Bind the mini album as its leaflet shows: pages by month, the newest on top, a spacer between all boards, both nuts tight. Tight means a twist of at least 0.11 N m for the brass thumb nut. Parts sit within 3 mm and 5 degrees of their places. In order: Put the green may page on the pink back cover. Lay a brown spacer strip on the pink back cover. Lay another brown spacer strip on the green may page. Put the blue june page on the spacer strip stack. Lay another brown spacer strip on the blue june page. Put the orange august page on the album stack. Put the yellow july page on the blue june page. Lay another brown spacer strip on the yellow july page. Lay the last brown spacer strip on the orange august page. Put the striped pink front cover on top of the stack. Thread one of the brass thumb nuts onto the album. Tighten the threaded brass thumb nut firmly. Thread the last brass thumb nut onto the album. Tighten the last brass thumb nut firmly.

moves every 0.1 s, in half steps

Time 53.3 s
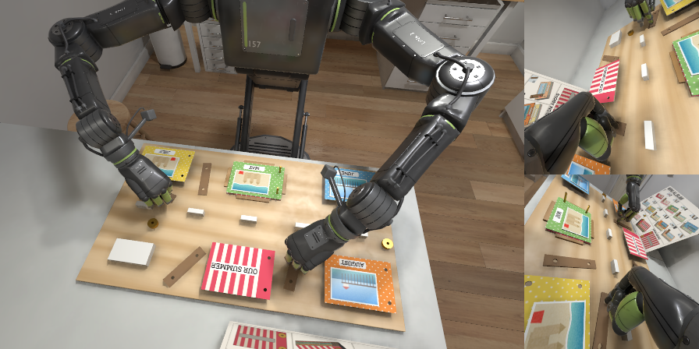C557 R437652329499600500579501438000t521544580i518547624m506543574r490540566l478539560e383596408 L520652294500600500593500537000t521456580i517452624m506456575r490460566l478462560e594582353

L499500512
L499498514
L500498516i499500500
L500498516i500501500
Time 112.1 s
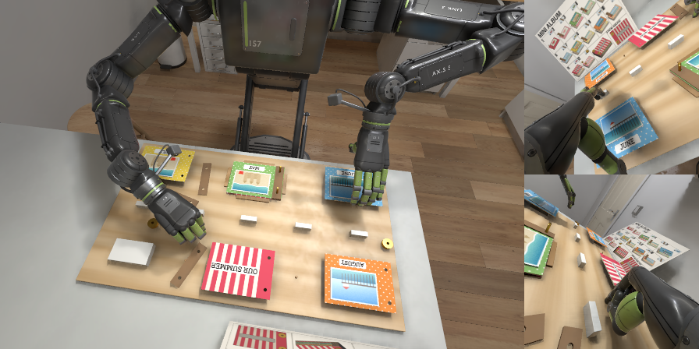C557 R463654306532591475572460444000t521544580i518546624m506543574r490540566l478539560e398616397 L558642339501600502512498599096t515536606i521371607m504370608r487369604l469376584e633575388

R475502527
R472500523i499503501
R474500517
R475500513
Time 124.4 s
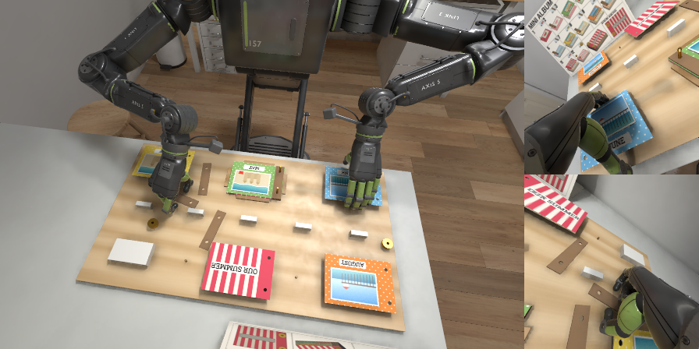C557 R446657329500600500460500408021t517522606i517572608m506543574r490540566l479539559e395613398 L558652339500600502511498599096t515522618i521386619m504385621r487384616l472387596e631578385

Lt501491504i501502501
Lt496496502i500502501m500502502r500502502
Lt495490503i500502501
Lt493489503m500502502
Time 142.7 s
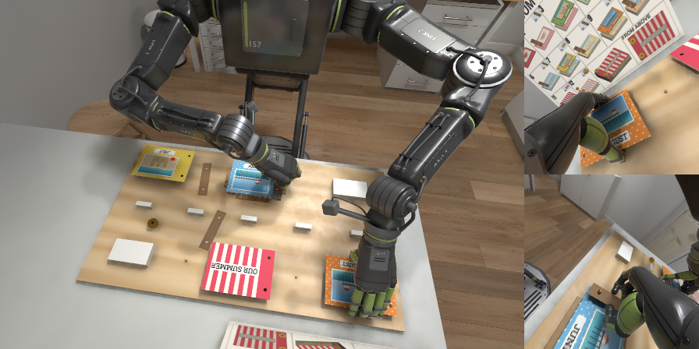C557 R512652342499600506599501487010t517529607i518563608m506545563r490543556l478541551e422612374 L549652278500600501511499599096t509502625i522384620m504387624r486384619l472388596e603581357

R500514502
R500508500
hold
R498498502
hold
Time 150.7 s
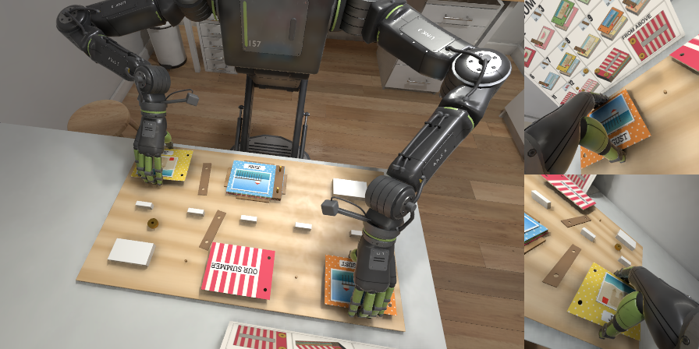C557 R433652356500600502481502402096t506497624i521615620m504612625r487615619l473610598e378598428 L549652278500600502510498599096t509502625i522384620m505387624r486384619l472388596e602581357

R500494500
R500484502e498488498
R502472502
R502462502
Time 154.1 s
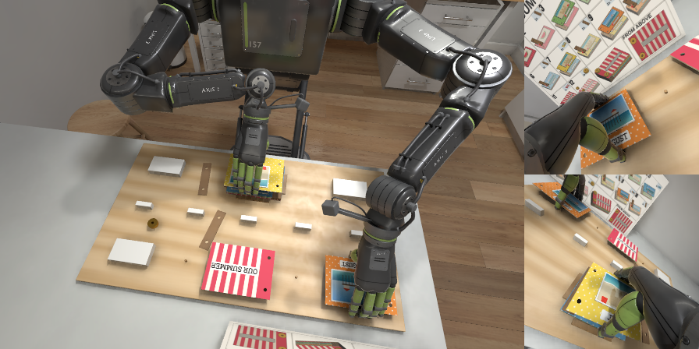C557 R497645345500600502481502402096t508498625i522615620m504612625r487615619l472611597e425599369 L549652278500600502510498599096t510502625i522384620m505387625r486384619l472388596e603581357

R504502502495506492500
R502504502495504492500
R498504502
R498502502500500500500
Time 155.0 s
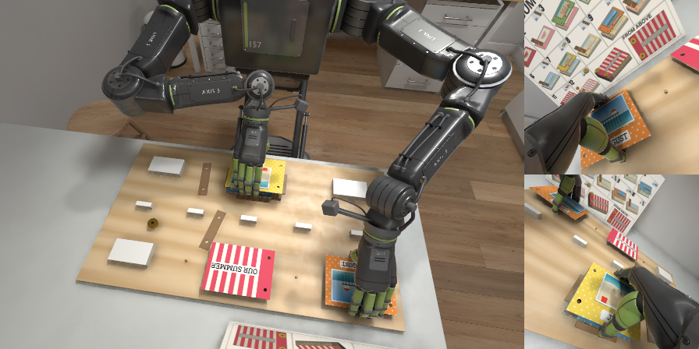C557 R498647344504600499478500402096t508498625i522615620m504612625r487615619l472611597e425601369 L549652278500600502510498599096t510502625i522384620m505387625r486384619l472388596e603581357

R498504502
R500504502
R500506502
R498506502
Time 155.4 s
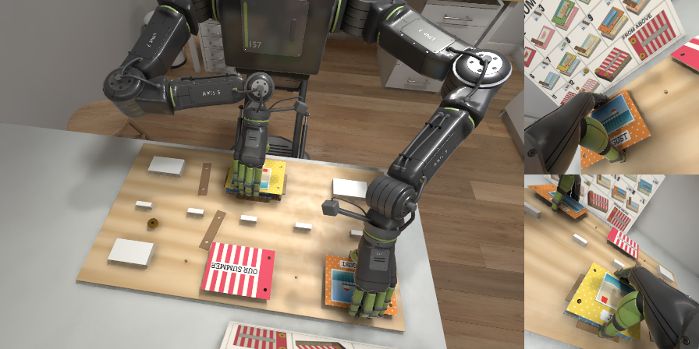C557 R498648345505600499477500403096t508498625i522615620m504612625r487615619l472611597e425602370 L549652278500600502510498599096t510502625i522384620m505387625r486384619l472388596e603581357

R498512502
R498518502
R498512502
R498504502r500498501
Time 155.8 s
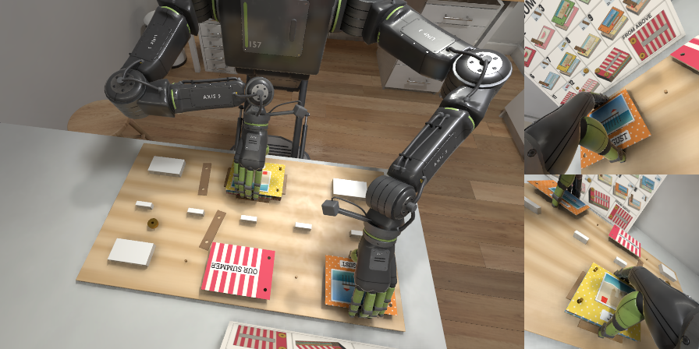C557 R498651345505600499477500403096t508498625i522615620m504613624r487615619l472611597e425604370 L549652278500600502510498599096t510502625i522384620m505387625r486384619l472388596e603581357

Rt499509501i500496502m500496501r500497501
Rt498509501i501495502m500495501r500496502
Rt499507501i501496502m500496501
R498498502t500502500i500499500m500499500r500499500l500501500
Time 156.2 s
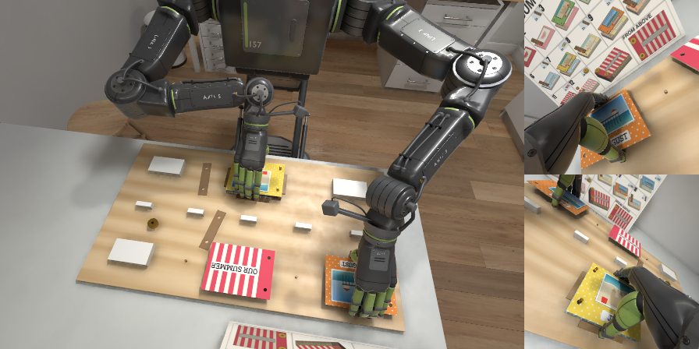C557 R498651345505600499477500403096t507497624i522614621m504613624r487615619l472611597e425604370 L549652278500600502510498599096t510502625i522384620m505387625r486384619l472388596e603581357

R498496502t501499500i499502499m500502500r500502499l500501499
R498496500t501497499i499506497m500504498r500504497l500503498
R498494500t500495497i500506496m500506496r500505497l500505496
R498492498t502487495i500507494m500507493r500505495l500506495
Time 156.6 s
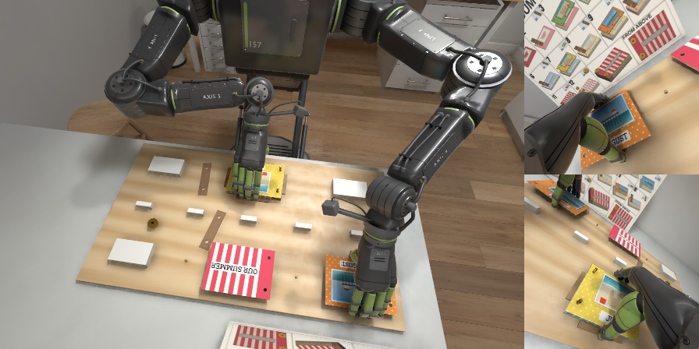C557 R498651344505600499477500403096t508494623i522618619m504617622r487618617l472614595e425604370 L549652278500600502510498599096t510502625i522384620m505387625r486384619l472388596e603581357

R498488498t503486494i500503496m500504495r501502497l500503498
R498480498t504488496i500501498m500501498r501500499
R498470498500498500500t503493497i500498500m500498500l500499501
R498458498500494500500t502496498r500499501l500499501
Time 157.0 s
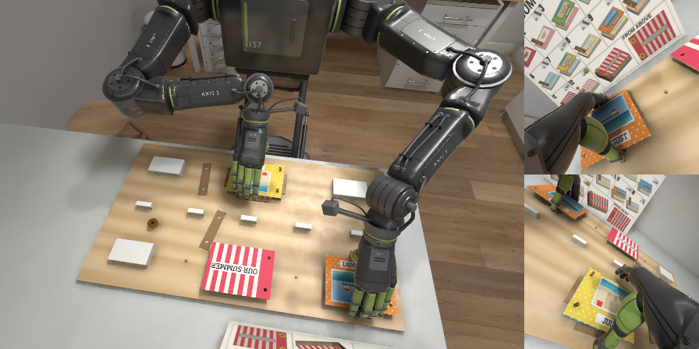C557 R498647344505600499478500402096t512479618i522620616m504620618r488620614l472617593e424602370 L549652278500600502510498599096t510502625i522384620m505387625r486384619l472388596e603581357

R493450495500488500500t502497499r500499500e486466499
R479456476500470502500t502498499e455462513
R465468457500450502500i500500501e429464530
R457482450500440500500
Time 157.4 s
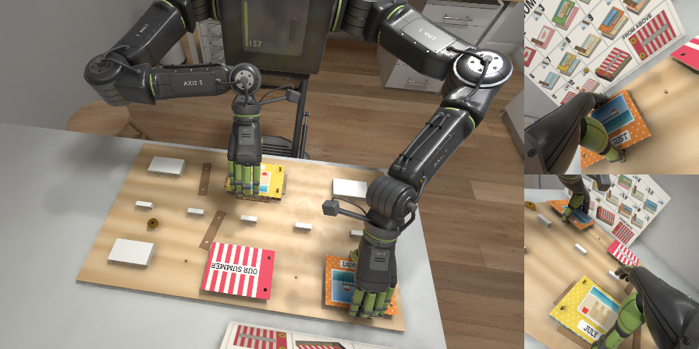C557 R494638338504600501501501400096t515476616i522618616m504619618r488619614l472616594e416594372 L549652278500600502510498599096t510502625i522384620m505387625r486384619l472388596e602581357

R454490448498438500500
R456496448498440500500
R458498448498440502500
R456500446498438502500
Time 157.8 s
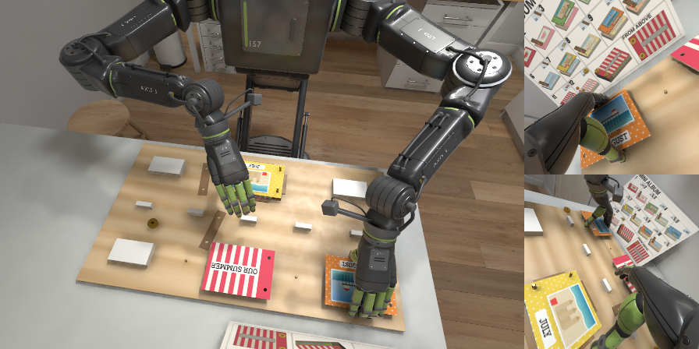C557 R484637327501600502546501411096t515476616i521618617m504619618r488619614l472616594e403591380 L549652278500600502510498599096t510502625i522384620m505387625r486384619l472388596e603581357

R456500446498440500500
R456498446498442498500
R458500448496442498500
R463506454496446500500
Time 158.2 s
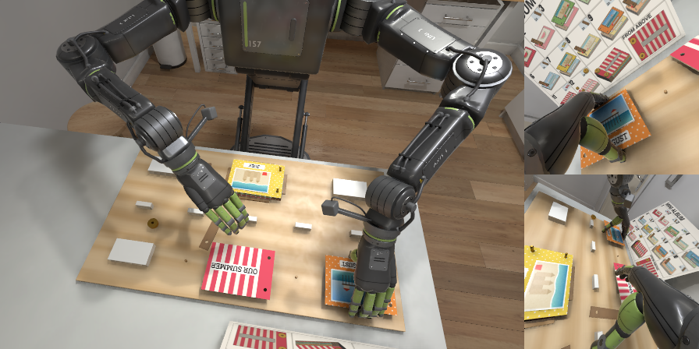C557 R475637314501600501580500440096t515476616i521618617m504619618r488619614l472616594e403592381 L549652278500600502510498599096t510502625i522384620m505387625r486384619l472388596e603581357

R468514463498454500500
R479520476498466500500
R489522489498478500500
R496512498498490500500
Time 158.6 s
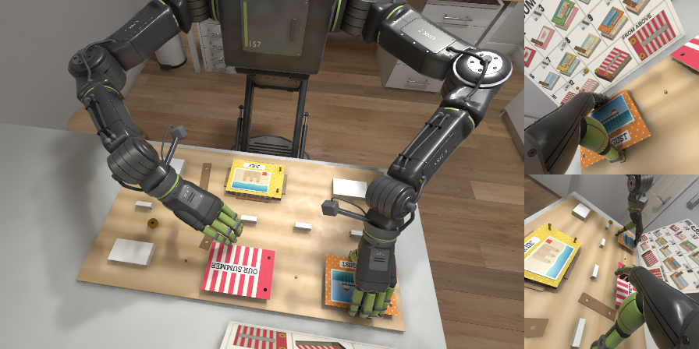C557 R470642308501600501593500464096t515476616i521618617m504619618r488619614l472616594e408596378 L549652278500600502510498599096t510502625i522384620m505387625r486384619l472388596e603581357

hold
hold
hold
Ri499499500m500498500
Rt501503502i498496502m500483503r500491503l500498502
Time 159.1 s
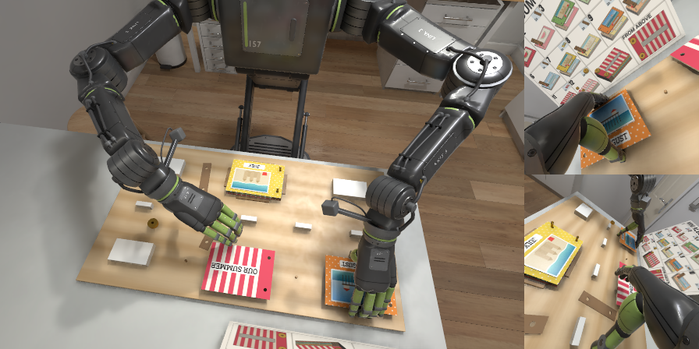C557 R470642308501600500594500465096t515476616i521617617m504617618r488619614l472616594e408596378 L549652278500600502510498599096t510502625i522384620m505387625r486384619l472388596e603581357

Rt501506505i496493505m500447492r500457502l500481510
Rt502510506i495490506m501433469r501428478l504442507
Rt501510505i496491504m502448456r502437456l507428479
Rt500507502m502477470r501466456l506449457
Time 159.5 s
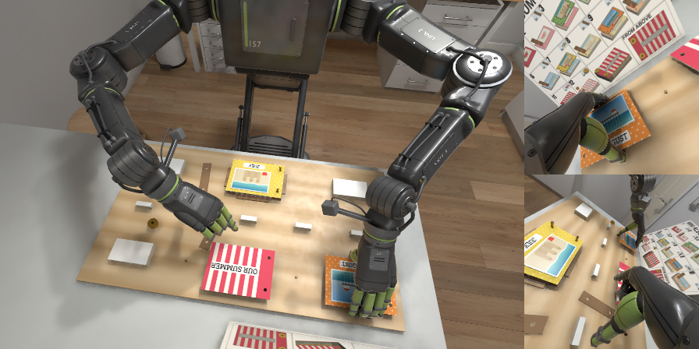C557 R470642308500600500594500465075t516486622i516605624m505546584r489543585l477546590e408596378 L549652278500600502510498599096t510502625i522384620m505387625r486384619l472388596e603581357

Rt499503501m501495488l502480461
Rm500499494l501498484
Rr501500498l501500497
Rr501500498l501500498
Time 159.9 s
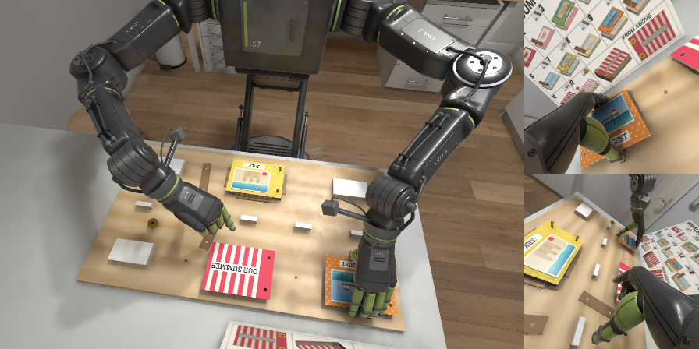C557 R470642308500600500594500465070t515488623i515601625m506544575r490540571l479539563e408596378 L549652278500600502510498599096t510502625i522384620m505387625r486384619l472388596e603581357

Rt500506501i500498500r500500495l500500497
R500502502t500516501i500489500r500500496
R500506502t500516498
R500510502t500514493i500493498
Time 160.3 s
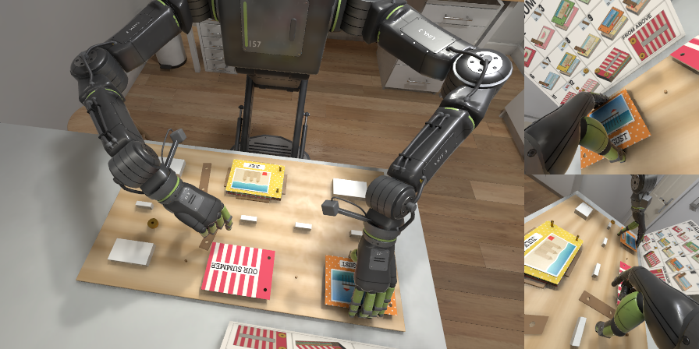C557 R470643308500600500594500465048t516504623i515590626m506544575r490540566l479539560e408596378 L549652278500600502510498599096t510502625i522384620m505387625r486384619l472388596e603581357

R500514502500500502500t500512486i500492488
R500516502t500510485i500488482
R500518502t501512489i501490484
R498518502t500505495i501491493
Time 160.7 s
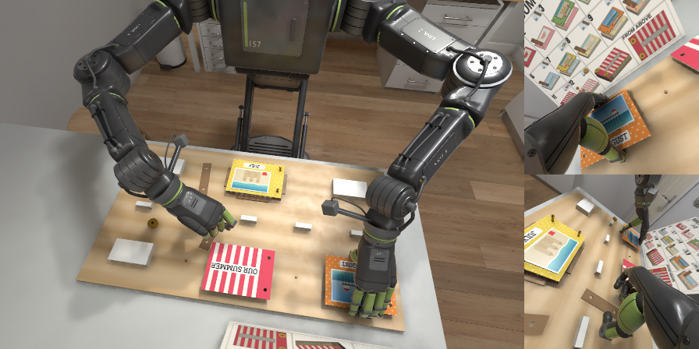C557 R470648308499600500594501465027t516518607i516577608m506544575r490540566l479539560e408598378 L549652278500600502510498599096t510502625i522384620m505387625r486384619l472388596e603581357

R498520502t500503499i500497499
R500522502t500501500i500499500e502504500
R500524502t500505499i500498499m500500498r500500498l500501499
R500524502t500501500i500499500m501500500r500500499l501500500
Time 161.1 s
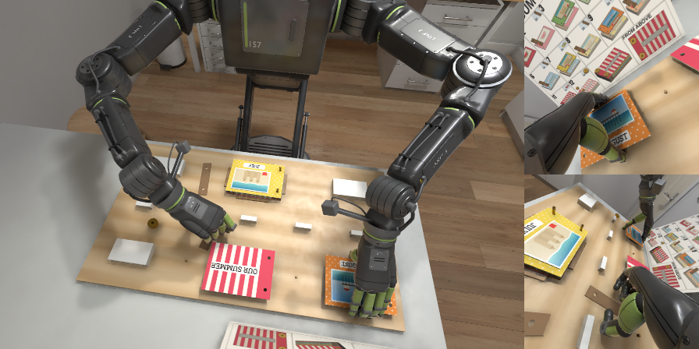C557 R470653308500600500594501465022t516521606i516573607m506544574r490540565l478539559e409600378 L549652278500600502510498599096t510502625i522384620m505387625r486384619l472388596e603581357

R500522502t500501499i500497499m500500499l500500499
R500518502t500499500i500499500m500500501r500500501l500500501
R500514502i500498500l500501500
R500508502t501501500i500500501l500500501
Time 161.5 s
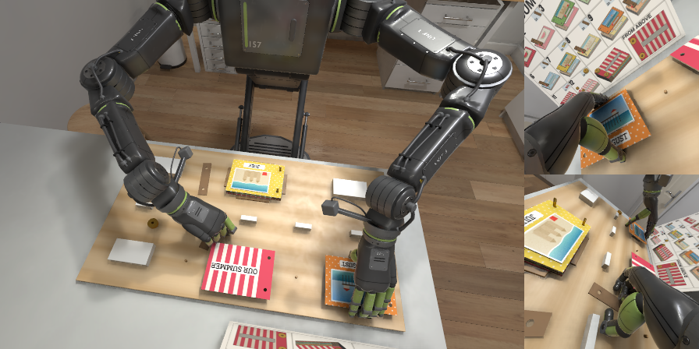C557 R470657308500600500594501465022t516521606i517572607m506544574r490540566l479539560e409602378 L549652278500600502510498599096t510502625i522384620m505387625r486384619l472388596e603581357

hold
hold
Rt500503500i500497500
Rt500504500i500495500
Rt500504500
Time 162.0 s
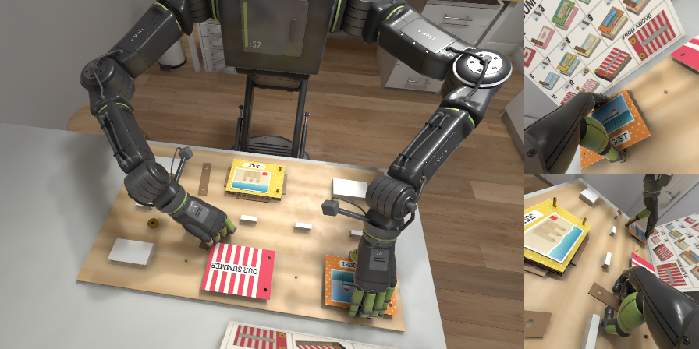C557 R470657308500600500594500465016t517525606i517568607m506544574r490540566l478539560e410602378 L549652278500600502510498599096t510502625i522384620m505387625r486384619l472388596e603581357

Rt500503500i500496500
Rt500502500i500496500
Rt500502500i500496500
Rt501503500i501496500
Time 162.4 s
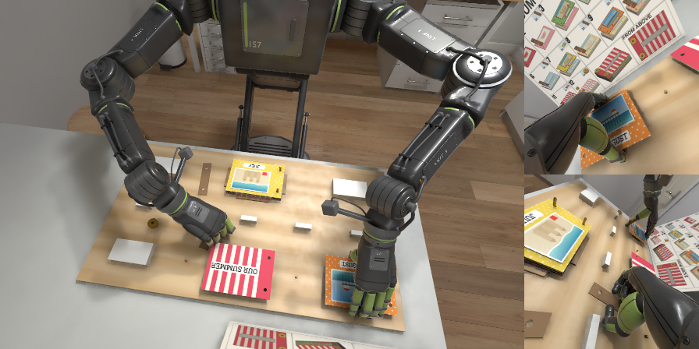C557 R470657308500600500594501465011t517528606i518564607m506544574r490540566l478539560e410602378 L549652278500600502510498599096t510502625i522384620m505387625r486384619l472388596e603581357

Rt501503500i501496500
Rt501500500i500500501
Rt500501499i500498499m500500499r500500499l501500499
Rt500504498i500496498m500500497r500500497l501500497
hold
Rt500505498i501495498m500500497r500500497l501500497
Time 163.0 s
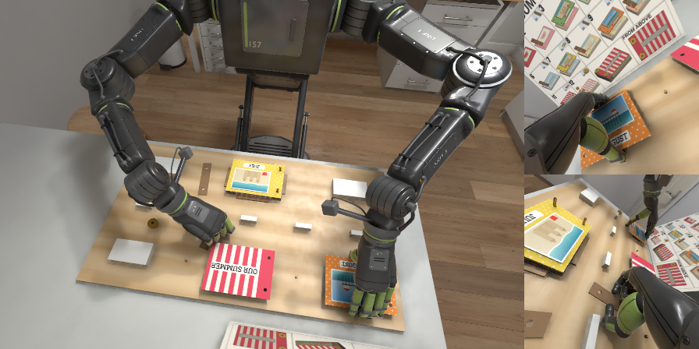C557 R470657308500600500594501465010t518529606i518564607m506544572r490540564l479539558e410602378 L549652278500600502510498599096t510502625i522384620m505387625r486384619l472388596e603581357

Rt500505498i501493498m500500497r500500497l501500497
Rt500506497i501493497m500500497r500500497
Rm500500497r500500497l500500498
Rm500500497r500500497l500500498
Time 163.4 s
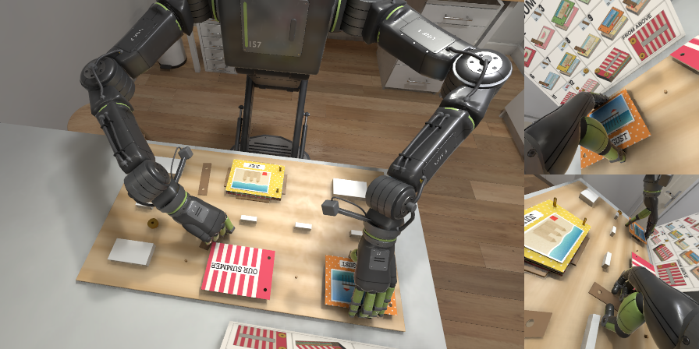C557 R470657308500600500594501465010t517529607i518564608m506544568r490540560l479539555e409602378 L549652278500600502510498599096t510502625i522384620m505387625r486384619l472388596e603581357

hold
R500490502m500500497r500501498l500501498
R500480502
R498468502
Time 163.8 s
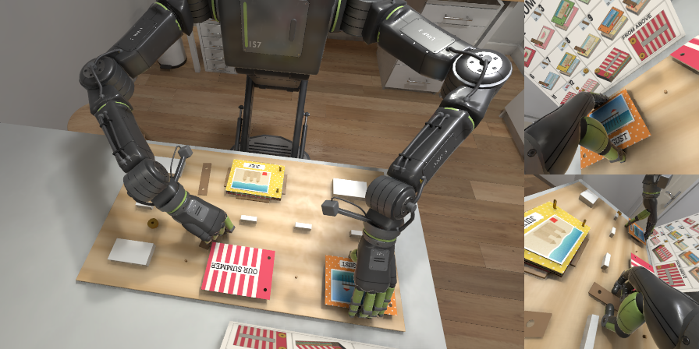C557 R470656308500600500594501465010t517529607i518564608m506544565r491540558l479540552e409602378 L549652278500600502510498599096t510502625i522384620m505387625r486384619l472388596e603581357

R498458502m500501498r499501499l500501499
R502448504
R507442507500498500500
R522444520500496500500r500501499l500501499
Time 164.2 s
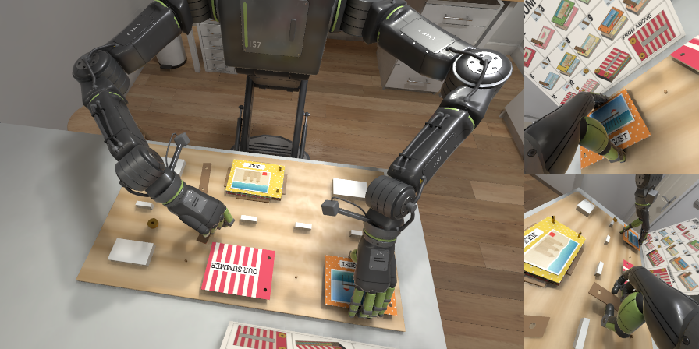C557 R471645309500600500594501465010t517529607i518564608m506545563r490541557l478541552e408597378 L549652278500600502510498599096t510502625i522384620m505387625r486384619l472388596e603581357

R540448534502494500500e500474496
R557466548502492500500e503480494
R572484559502490498500r500502499e507492493
R577496566504488498500
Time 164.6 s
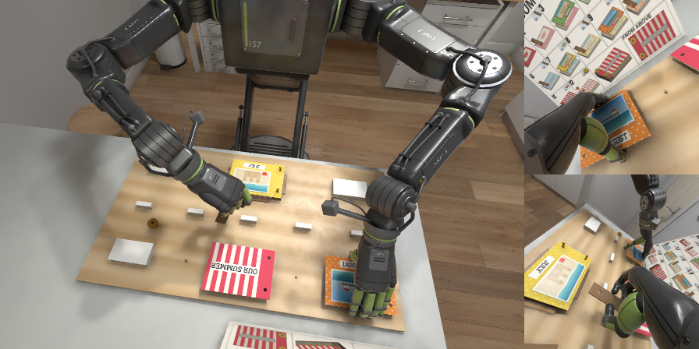C557 R483638319500600501596500471010t517529607i518564608m506545563r490542556l478542551e408593377 L549652278500600502510498599096t510502625i522384620m505387625r486384619l472388596e603581357

R579496566504488498500
R577498564504488500500
R573498561502490500500
R564502554502490498500
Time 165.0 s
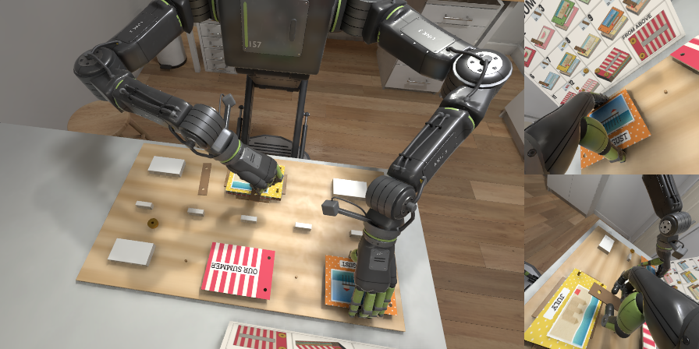C557 R500638332500600504598501479010t517529607i518564608m506545563r490543555l478542551e413594374 L549652278500600502510498599096t510502625i522384620m505387625r486384619l472388596e603581357

R555506547502490498500
R544516538502494498500
R531526529502496498500e519510492
R518530518502496500500
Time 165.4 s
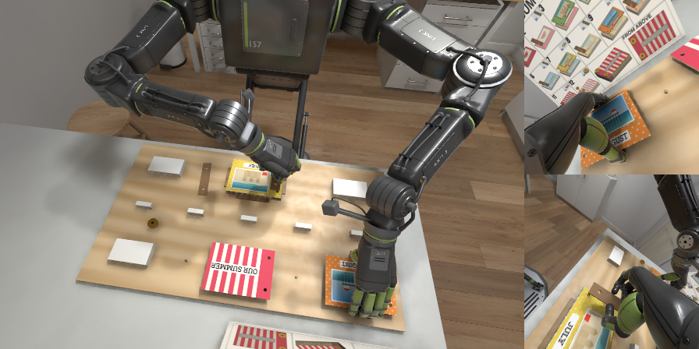C557 R511642340501600505599500485010t517529607i518564608m506545563r490543555l478542551e418596371 L549652278500600502510498599096t510502625i522384620m505387625r486384619l472388596e603581357

R507526509
R500516504
R498504502
hold
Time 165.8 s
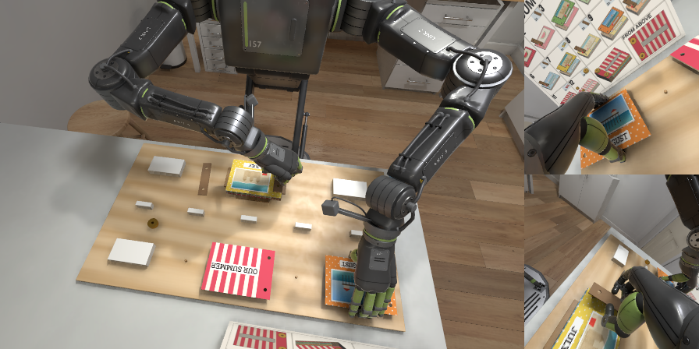C557 R512646341501600505599500486010t517529607i518564608m506545563r490543555l478542551e419598371 L549652278500600502510498599096t510502625i522384620m505387625r486384619l472388596e603581357

hold
R498502502498500500500
R498508502496500500500
R498508502
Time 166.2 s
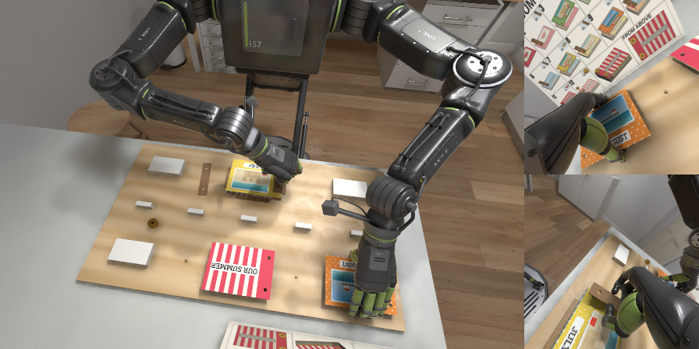C557 R512647341500600504599500486010t517529607i518564608m506545563r490543555l478542551e419598371 L549652278500600502510498599096t510502625i522384620m505387625r486384619l472388596e603581357

R498504502
R498504502
R498504502
R498504502
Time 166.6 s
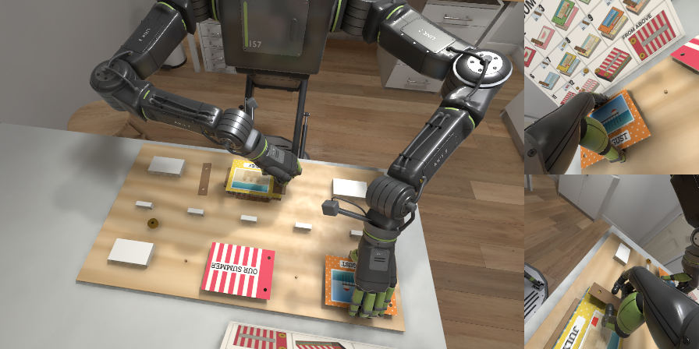C557 R512648341500600504599500486010t517529607i518564608m506545563r490543555l478542551e419599371 L549652278500600502510498599096t510502625i522384620m505387625r486384619l472388596e603581357

R500506502
R500514502
R498518502
R498512502
